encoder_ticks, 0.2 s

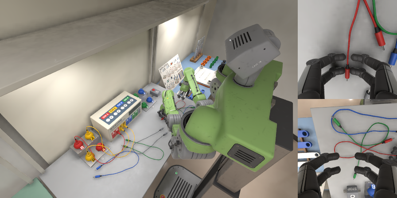R joints 42 -26 78 59 58 -145 -73, 362 -451 100, 0 0 -100, 2 100 0, 33, tips 19 -25 131, 18 24 130, -18 24 130, -18 -24 130. L joints -53 24 43 18 31 -101 76, 406 -233 -3, 1 0 -100, -99 15 -1, 10, tips 18 15 130, 18 -11 131, -18 -12 131, -18 13 130. Torso joints 716. Base. Camera 59 535 977, 41 -61 -68, -82 -58 3
2526,1748,2937,2724,2704,402,1216,33,19,-25,131,18,24,130,-18,24,130,-18,-24,130,1445,2318,2534,2253,2402,895,2913,10,18,15,130,18,-11,131,-18,-12,131,-18,13,130,716,0,0,2048

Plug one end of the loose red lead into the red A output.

2526,1748,2937,2723,2705,402,1217,33,19,-25,131,18,24,130,-18,24,130,-18,-24,130,1447,2317,2530,2254,2406,899,2903,3,18,11,130,18,-6,131,-18,-12,131,-18,15,131,716,0,0,2048
